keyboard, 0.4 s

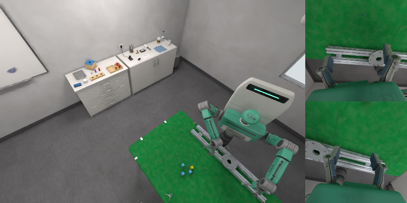R 608 1391 465, 0 100 1, -70 0 72, 79. L 877 1364 133, 0 100 0, -83 0 56, 116. Base. Camera 1582, 2 79 62, 100 -3 0

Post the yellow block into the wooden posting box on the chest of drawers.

R> a58 f51 s49 e10 x19
